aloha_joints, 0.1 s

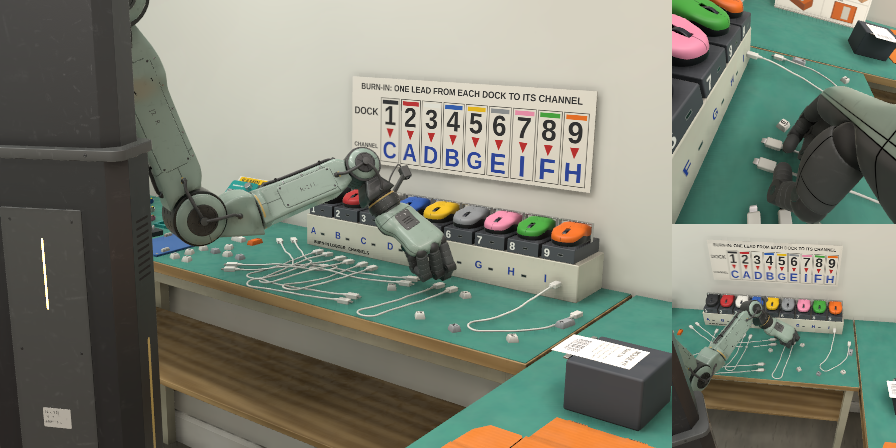R joints 52 13 93 -30 -81 85, 373 -517 27, 31 -19 -93, -65 -75 -6, 6, tips 22 38 128, 24 75 131, 7 52 89, -14 49 80. Torso joints 635. Base. Camera -1298 -671 552, 95 20 -24, 21 -98 0
[0.905, 0.232, 1.620, -0.519, -1.416, 1.479, 0.05, 0.022, 0.038, 0.128, 0.024, 0.075, 0.131, 0.007, 0.052, 0.089, -0.014, 0.049, 0.080, 0.635, 0.000, 0.000, 0.000]

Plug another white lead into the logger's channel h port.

[0.901, 0.246, 1.551, -0.521, -1.362, 1.499, 0.05, 0.022, 0.038, 0.128, 0.024, 0.074, 0.131, 0.008, 0.052, 0.089, -0.014, 0.049, 0.080, 0.635, 0.000, 0.000, 0.000]
